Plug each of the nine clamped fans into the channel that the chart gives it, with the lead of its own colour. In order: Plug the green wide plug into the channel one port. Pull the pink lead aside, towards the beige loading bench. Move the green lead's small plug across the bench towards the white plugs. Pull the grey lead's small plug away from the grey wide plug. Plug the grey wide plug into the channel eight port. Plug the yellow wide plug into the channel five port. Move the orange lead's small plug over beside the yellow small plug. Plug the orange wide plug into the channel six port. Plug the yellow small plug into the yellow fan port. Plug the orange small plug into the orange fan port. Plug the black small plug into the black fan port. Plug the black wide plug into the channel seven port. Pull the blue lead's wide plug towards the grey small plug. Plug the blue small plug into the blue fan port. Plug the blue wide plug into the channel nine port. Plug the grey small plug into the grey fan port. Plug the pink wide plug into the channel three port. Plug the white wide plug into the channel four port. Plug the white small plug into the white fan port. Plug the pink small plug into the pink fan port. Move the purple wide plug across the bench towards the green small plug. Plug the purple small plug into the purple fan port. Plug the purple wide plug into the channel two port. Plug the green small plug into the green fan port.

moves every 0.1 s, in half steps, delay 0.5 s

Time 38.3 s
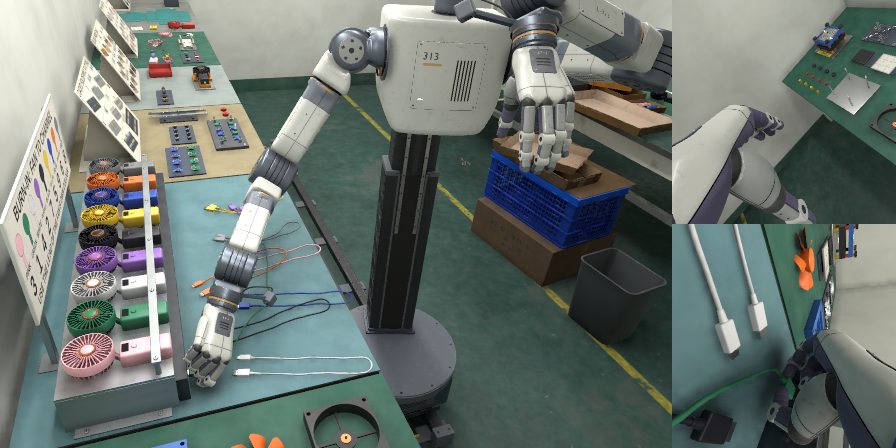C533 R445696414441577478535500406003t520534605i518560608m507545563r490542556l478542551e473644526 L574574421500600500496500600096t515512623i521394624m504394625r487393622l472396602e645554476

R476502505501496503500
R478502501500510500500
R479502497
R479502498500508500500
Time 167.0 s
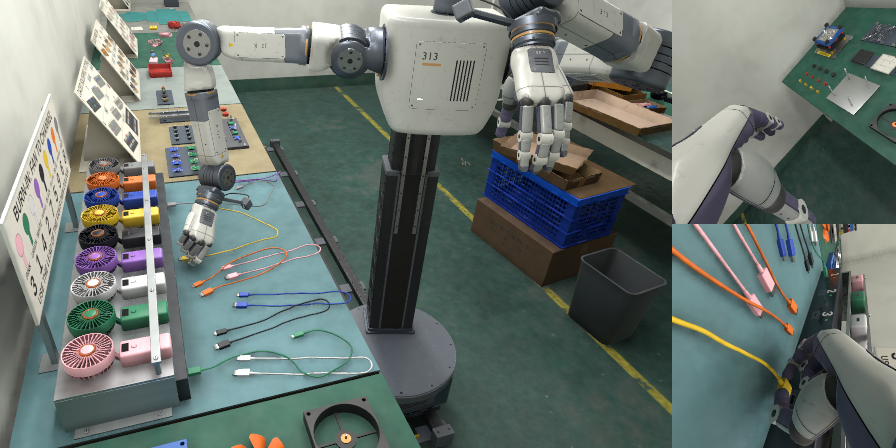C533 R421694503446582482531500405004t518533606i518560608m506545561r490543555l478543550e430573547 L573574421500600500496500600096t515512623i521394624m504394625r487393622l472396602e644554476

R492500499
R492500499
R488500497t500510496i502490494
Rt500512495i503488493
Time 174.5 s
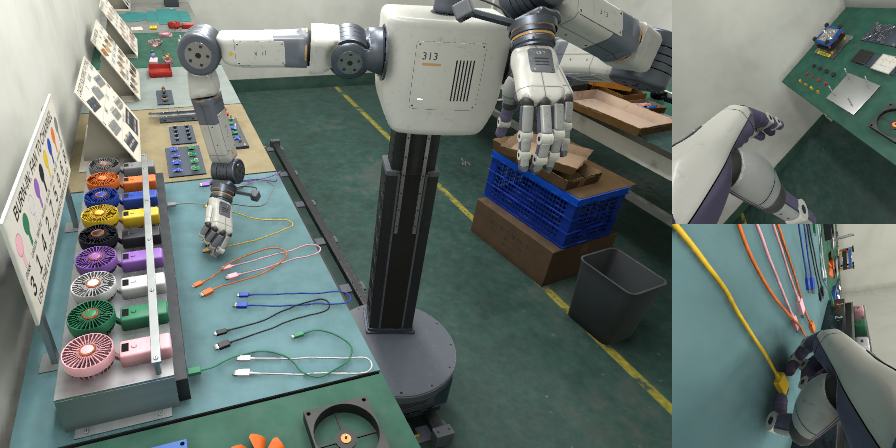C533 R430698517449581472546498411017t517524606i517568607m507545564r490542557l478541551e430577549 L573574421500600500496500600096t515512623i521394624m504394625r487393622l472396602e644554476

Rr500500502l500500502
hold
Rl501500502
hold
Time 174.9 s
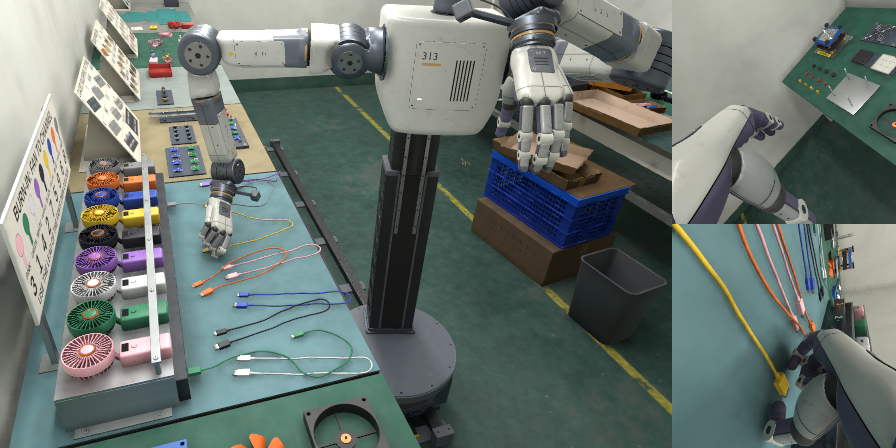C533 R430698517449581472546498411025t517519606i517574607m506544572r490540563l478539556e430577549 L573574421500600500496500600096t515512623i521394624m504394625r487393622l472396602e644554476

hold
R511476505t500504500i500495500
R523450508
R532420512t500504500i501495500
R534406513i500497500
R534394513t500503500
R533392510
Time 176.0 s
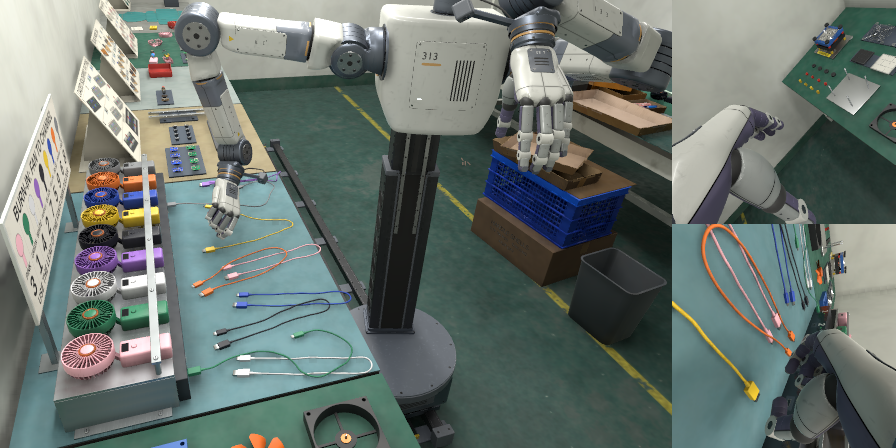C533 R436682519449581472546498411017t517524606i517568608m506543574r490540566l479539559e431565546 L573574421500600500496500600096t515512623i521394624m504394625r487393622l472396602e644554476

R514454504e523458482
Rl500500501
Ri500501500
Rr500500499
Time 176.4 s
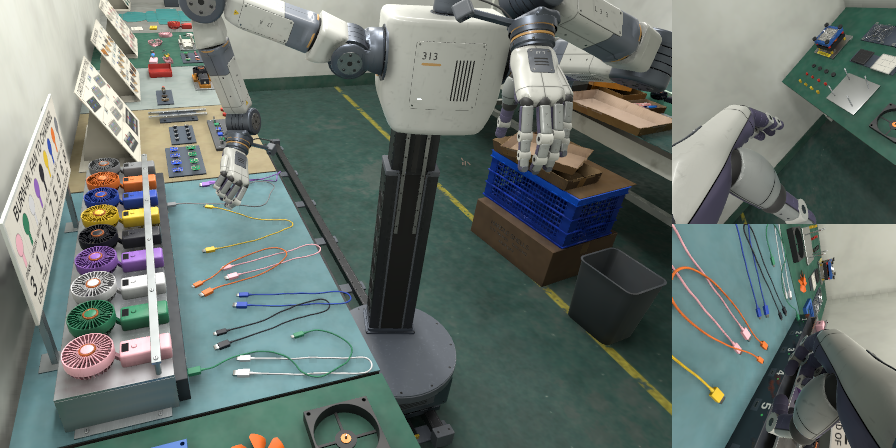C533 R442662521449581472546498411013t517526606i518566607m506543574r490540566l479539559e436546540 L573574421500600500496500600096t515512623i521394624m504394625r487393622l472396602e644554476

hold
hold
hold
hold
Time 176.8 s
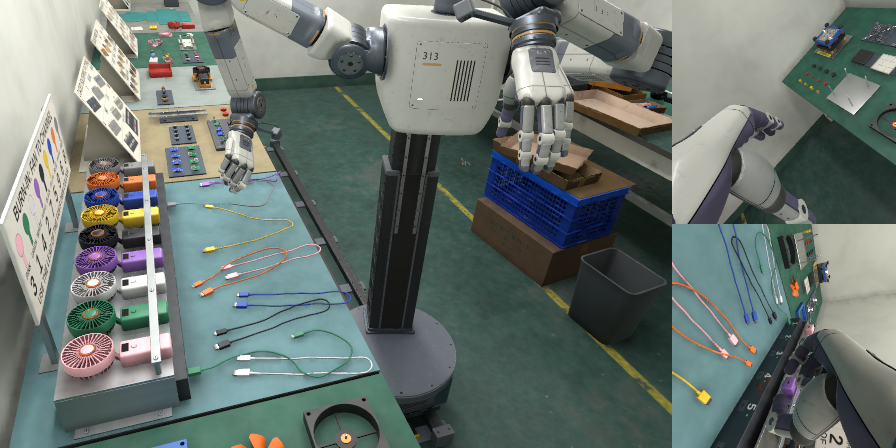C533 R444653522449581472546498411013t517527607i517568608m506543574r490540567l479539560e441536537 L573574421500600500496500600096t515512623i521394624m504394625r487393622l472396602e644554476

R502504496500498500500
R504510491499496502500
R509516484498496505500
R512520477499494508500e488526502
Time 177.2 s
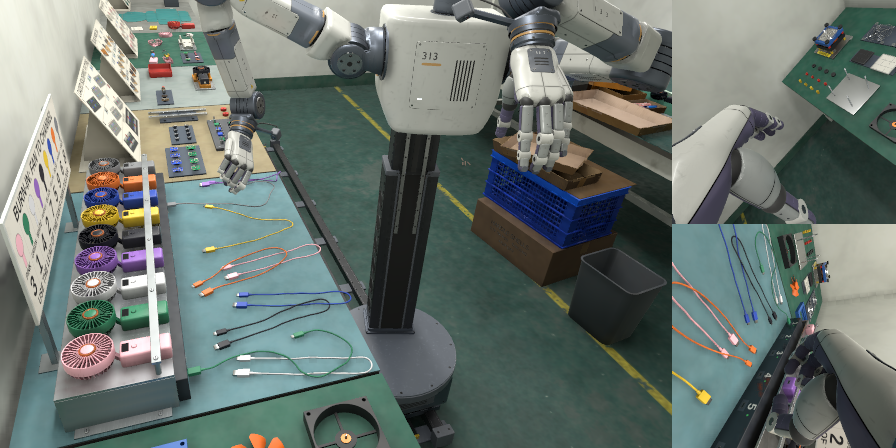C533 R444654522449581472546498411014t517526607i517568608m506543574r490540566l479539560e441536537 L573574421500600500496500600096t515512623i521394624m504394625r487393622l472396602e644554476

R516524472498494510500e486532498
R518528469497492512500e483538499
R522530464497492512500e482546505
R526532461496492514500e480550506
R530534456495492515500e479558508
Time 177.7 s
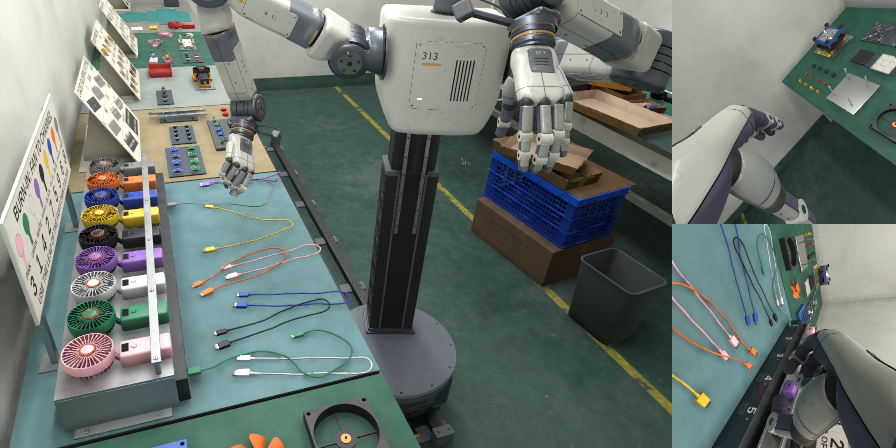C533 R445655520449580470548498412014t517526607i517568608m506543574r490540566l479539560e440538537 L573574421500600500496500600096t515512623i521394624m504394625r487393622l472396602e645554476

R533534453496492518500e479564513
R535534450498492519500e482570516
R538532449500494520500e482572521
R539530450500494520500e484576521
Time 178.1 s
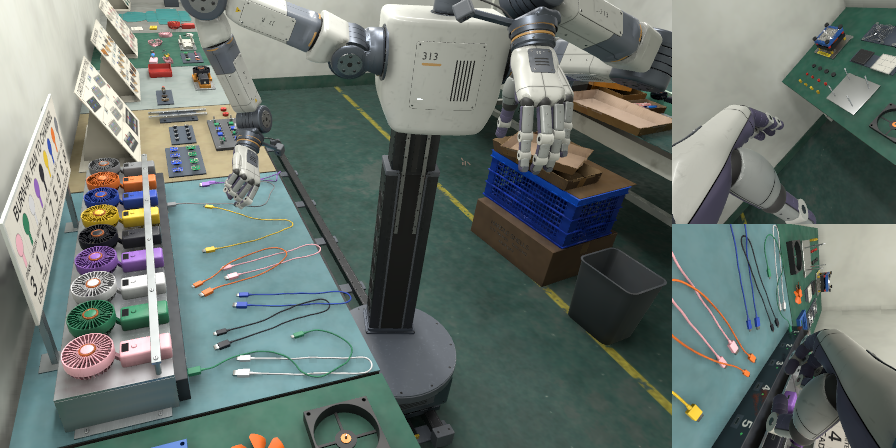C533 R448660514444576466552500415014t517526607i517568608m506543574r490540566l479539560e437545537 L573574421500600500496500600096t515512623i521394624m504394625r487393622l472396602e644554476

R539528450502496520500e487582525
R538524449505498519500
R537518451507498518500
R534512452509498519500
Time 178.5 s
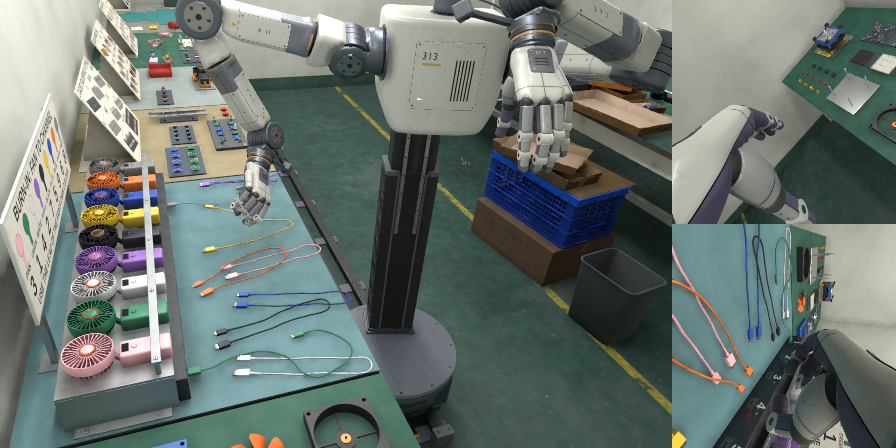C533 R454666505438569462556505417014t517526607i517568608m506543574r490540566l479539560e433557540 L573574421500600500496500600096t515512623i521394624m504394625r487393622l472396602e644554476

R530510456514500519500e506590542
R522506459516500518500e513592551
R515502465518500514500e516586557
R509498469519498512500e524584556
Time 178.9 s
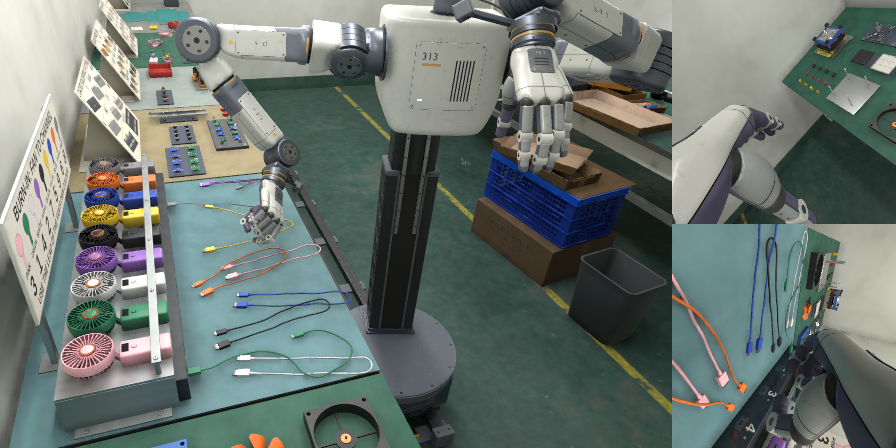C533 R461672496430560461557514419014t517526607i517568608m506543574r490540566l479539560e431573545 L573574421500600500496500600096t515512623i521394624m504394625r487393622l472396602e644554476

R505496474520496509500e528580560
R497496481523496503500e536580568
R493496491523496497500e543578576
R493500501520496489500e555576583
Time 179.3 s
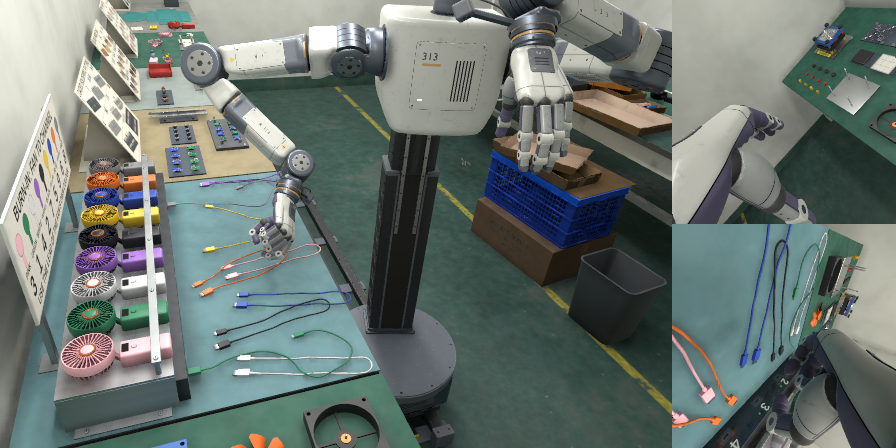C533 R467674487423554466554527420014t517526607i517568608m506543574r490540566l479539560e432590553 L573574421500600500496500600096t515512623i521394624m504394625r487393622l472396602e644554476

R493502512515498480500e565570587
R491504520509500474500e572562590
R491504526502504470500e577556593
R486500531497506468500e583544591
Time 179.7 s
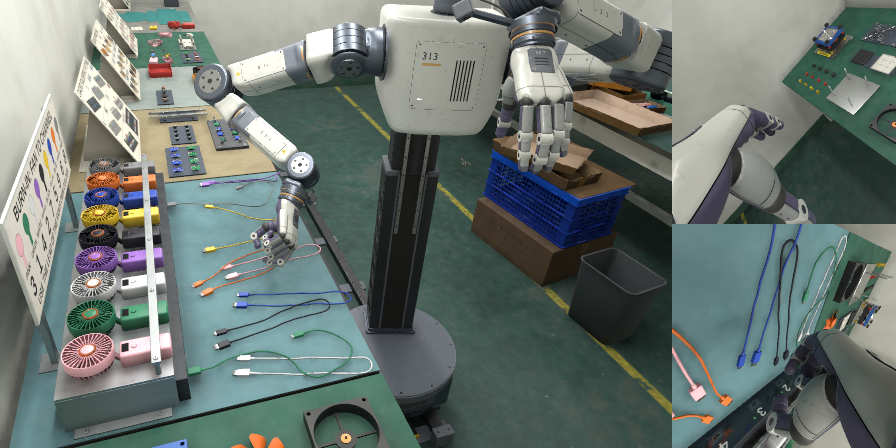C533 R467673482420554472553541426014t517526607i517568608m506543574r490540566l479539560e437606564 L573574421500600500496500600096t515512623i521394624m504394625r487393622l472396602e644554476

R481498538491510470500e586534588
R475492542488514473500e588524584
R469490546484516478500e588516578
R461484549482518481500e589510571
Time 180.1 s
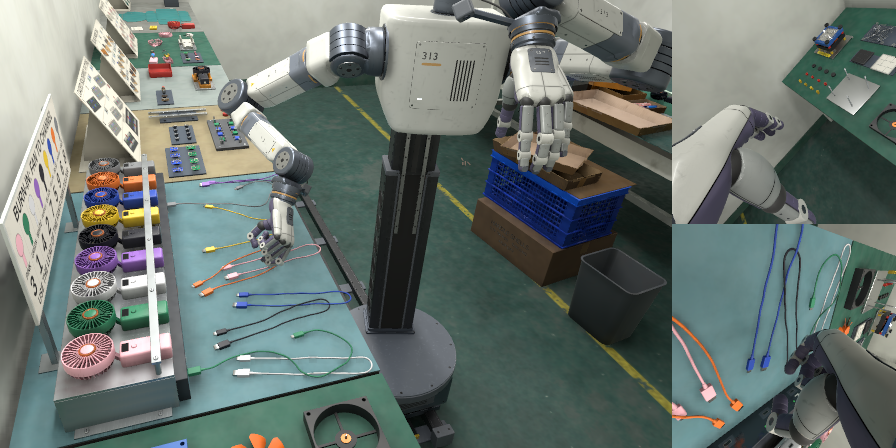C533 R466674484428565478559542431014t517526607i517568608m506543574r490540566l479539560e448619581 L573574421500600500496500600096t515512623i521394624m504394625r487393622l472396602e645554476

R457482553482520486500e587504566
R454480556484520491500e584498556
R453478558485520495500e581494550
R455478559486518498500e575490544
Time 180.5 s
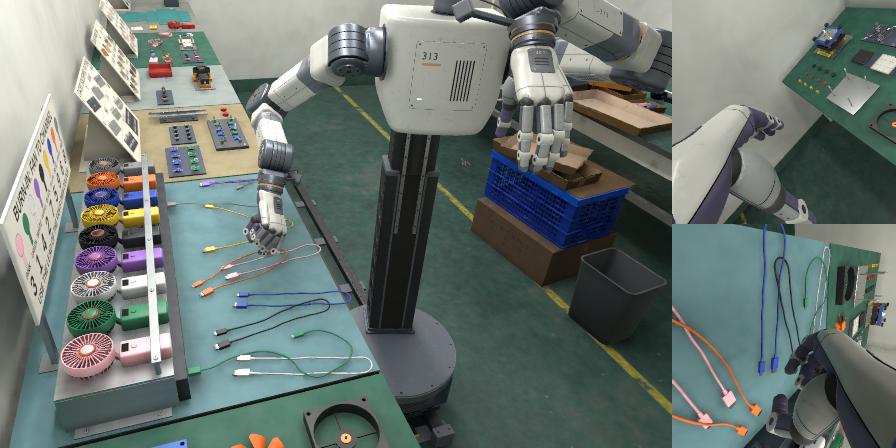C533 R464674491441578479562527426014t517526607i517568608m506543574r490540566l479539560e464626597 L573574421500600500496500600096t515512623i521394624m504394625r487393622l472396602e645554476

R457478560487518501500e568490539
R460478557490518502500e563488532
R463478554492516503500e556488527
R468480547492514503500e548488521
